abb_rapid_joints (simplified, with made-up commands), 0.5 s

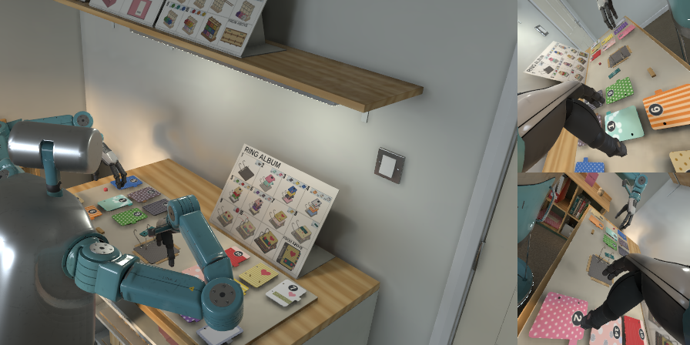R joints 93 64 -56 141 99 -71 7, 374 -145 117, 0 1 -100, 33 94 1, 88, tips 15 -5 124, 21 98 125, 4 99 125. L joints -40 99 64 106 125 -70 -48, 472 337 107, 0 -1 -100, -35 94 -1, 88, tips 15 5 124, 21 -98 126, 4 -98 125. Torso joints 160. Base. Camera -363 -1175 1005, 65 62 -44, 71 -70 8
T_ROB_R: MoveAbsJ [92.8,63.9,-56.2,141.3,99.4,-70.8,7.2], v10, fine, tool0;
T_ROB_R: g_MoveTo 88.1;
T_ROB_R: Set_thumb [15.3,-4.8,124.3];
T_ROB_R: Set_index [21.1,97.8,125.4];
T_ROB_R: Set_middle [4.1,98.7,125.3];
T_ROB_L: MoveAbsJ [-40.4,99.4,64.4,106.4,124.6,-69.6,-47.9], v10, fine, tool0;
T_ROB_L: g_MoveTo 88.2;
T_ROB_L: Set_thumb [15.3,4.8,124.2];
T_ROB_L: Set_index [21.1,-98.3,125.5];
T_ROB_L: Set_middle [4.2,-98.5,125.3];
Set_torso [160.1];
Set_base [0.0,0.0,0.0];

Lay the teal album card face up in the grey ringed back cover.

T_ROB_R: MoveAbsJ [80.1,71.4,-57.8,139.2,107.1,-66.9,-26.6], v150, fine, tool0;
T_ROB_R: g_MoveTo 88.0;
T_ROB_R: Set_thumb [15.3,-4.3,124.2];
T_ROB_R: Set_index [21.1,97.9,125.4];
T_ROB_R: Set_middle [4.1,98.5,125.3];
T_ROB_L: MoveAbsJ [-49.8,109.5,61.7,97.0,133.3,-69.8,-72.5], v150, fine, tool0;
T_ROB_L: g_MoveTo 88.7;
T_ROB_L: Set_thumb [15.4,5.1,124.8];
T_ROB_L: Set_index [21.0,-98.7,125.2];
T_ROB_L: Set_middle [4.2,-98.9,125.2];
